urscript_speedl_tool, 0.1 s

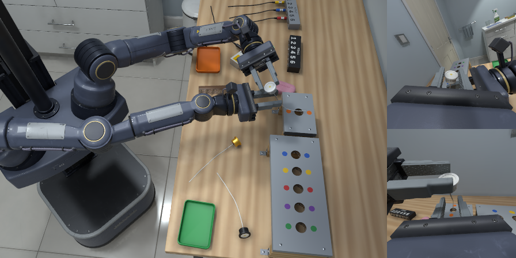R 235 801 618, 99 0 14, 14 0 -99, 30. L 202 736 619, 23 5 -97, -86 48 -18, 34. Camera 992, -1 84 54, 100 2 0

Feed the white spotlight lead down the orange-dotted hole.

speedl(in_tool([0.000, 0.000, 0.000, 0.00, 0.00, 0.00]), a=5) # right
rq_move(186) # right
speedl(in_tool([-0.001, 0.008, -0.004, 0.00, 0.00, 0.00]), a=5) # left
rq_move(190) # left
